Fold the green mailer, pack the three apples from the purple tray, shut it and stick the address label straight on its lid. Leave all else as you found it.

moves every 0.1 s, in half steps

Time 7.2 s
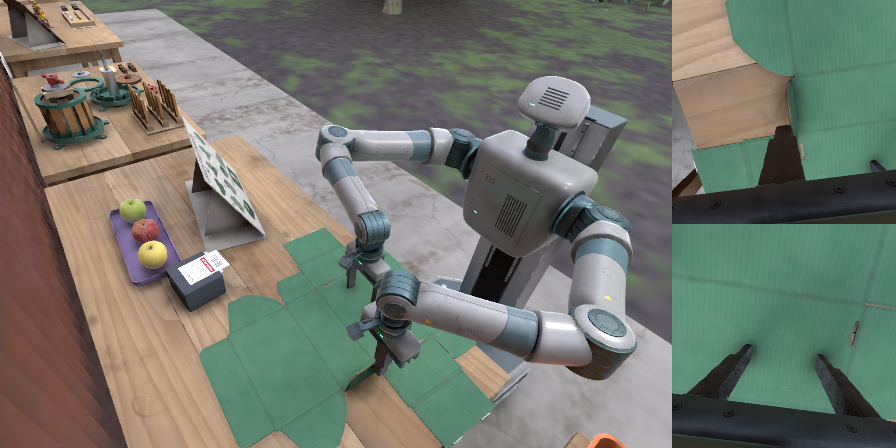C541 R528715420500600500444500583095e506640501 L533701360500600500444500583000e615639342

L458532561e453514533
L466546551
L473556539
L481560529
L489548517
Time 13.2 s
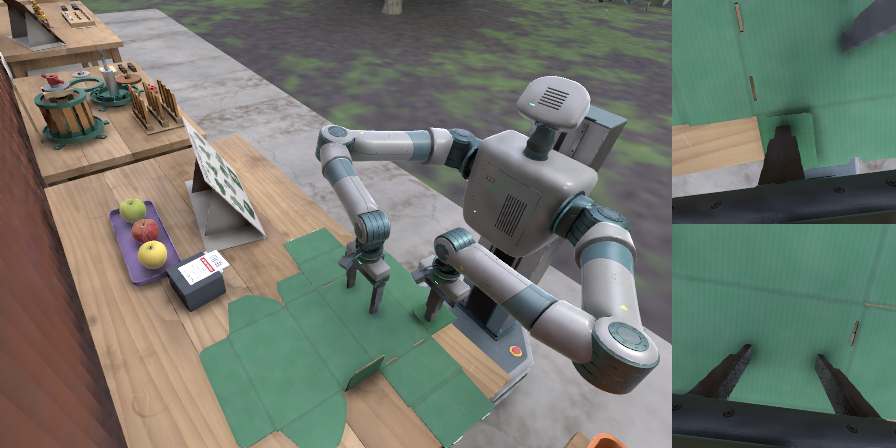C541 R528715420500600500444500583095e505640501 L573711403500600500444500583000e624642336

R503506501 L524426460
R495478503500500500479 L537426440
R457460526 L550442419
R414444551500500500460 L554452414500500500510
R380440576498502501479 L532432439500500500506e571468480
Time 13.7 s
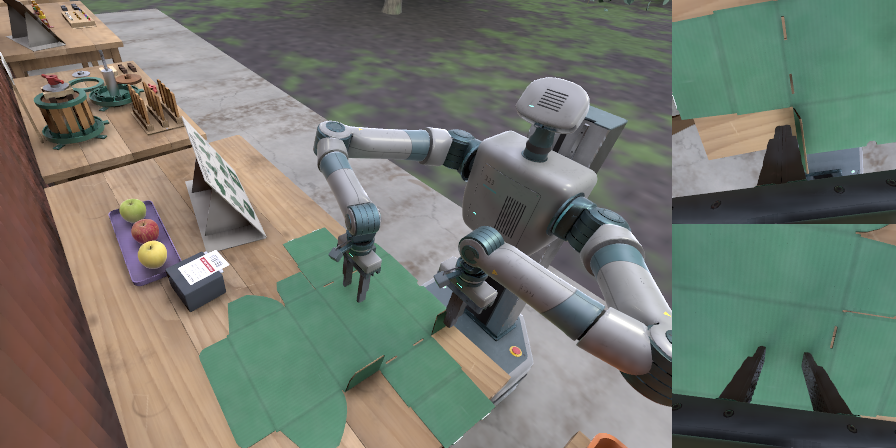C541 R520710424500600500444500583052e505638506 L581699389500600500444500583010e640636330

R366446583498500501475 L492406469500500500537
R360454585500500500500 L439414506
R358466583500500500480 L400446530499500498540
R354488577e495504558 L368486546499500498540
R359512569500500500492 L355518552497500499540
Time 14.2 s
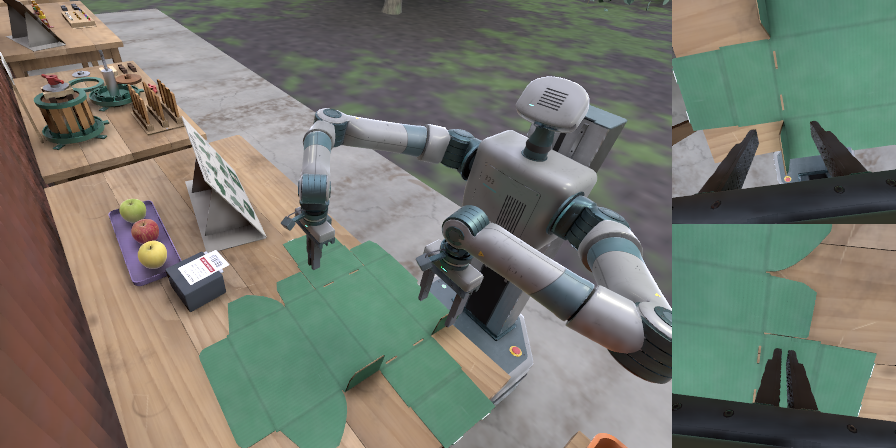C541 R490702440501600500445501583000e502636524 L565686391501600501444500583090e632628335

R382546553 L367554549498500501518
R414572537501500502500 L388590540
R453576519 L415624527
R480562506 L437644517e443586523
R496536501 L463640510e464578514
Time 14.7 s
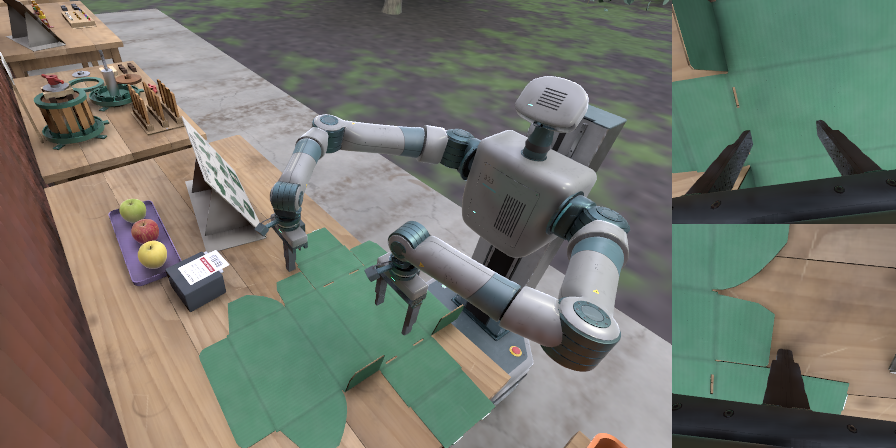C541 R476715446501600500445500583000e501643527 L545707397501600500444501583096e612638345

L484618505
L497576502
L500538500
L502538499
hold
